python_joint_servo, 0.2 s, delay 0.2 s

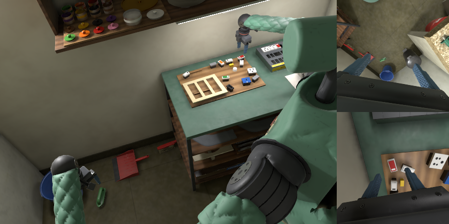R joints 33 69 -43 70 76 -76 -70, 701 -816 929, 1 0 -100, -90 43 -1, 62. L joints 28 68 -30 113 72 -97 32, 648 499 1094, 0 0 -100, 0 100 0, 110. Torso joints 886. Base. Camera 16 539 2076, 49 -43 -76, -76 -64 -12
right.servo_j([0.575, 1.198, -0.744, 1.224, 1.318, -1.331, -1.217])
right.gripper.move(0.062)
left.servo_j([0.490, 1.185, -0.527, 1.967, 1.254, -1.692, 0.564])
left.gripper.move(0.110)
torso.move(0.886)
base.move(0.000, 0.000, 0.000)

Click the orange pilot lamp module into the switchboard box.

right.servo_j([0.681, 1.078, -0.793, 1.243, 1.230, -1.395, -1.156])
left.servo_j([0.490, 1.186, -0.526, 1.969, 1.255, -1.692, 0.566])
